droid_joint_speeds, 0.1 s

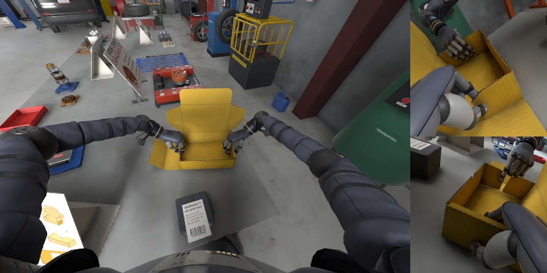R joints 58 28 -67 53 115 -85 -74, 517 -137 831, -37 14 -92, -7 98 18, 5, tips 14 40 121, 21 60 124, 4 60 123, -12 62 120, -27 64 109. L joints 79 40 -109 76 -31 50 96, 513 123 852, -15 -24 -96, -5 97 -24, 0, tips 17 -43 122, 16 -53 126, 7 -45 63, -10 -43 56, -22 -41 51. Torso joints 707. Base. Head 0 49. Camera 121 1 1416, 66 0 -75, 0 -100 0

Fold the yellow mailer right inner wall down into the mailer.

[0.05, -0.16, -0.02, -0.35, 0.03, -0.22, -0.06, 1.00, -0.001, 0.021, -0.009, 0.000, 0.000, 0.000, -0.001, -0.011, -0.008, 0.000, 0.000, 0.000, 0.000, 0.000, 0.000, 0.03, -0.04, -0.02, -0.02, -0.02, 0.04, 0.01, 1.00, 0.000, 0.000, 0.000, 0.000, 0.000, 0.000, 0.000, 0.000, 0.000, 0.000, 0.000, 0.000, 0.000, 0.000, 0.000, -0.001, -0.001, 0.000, -0.01, 0.00, 0.00]
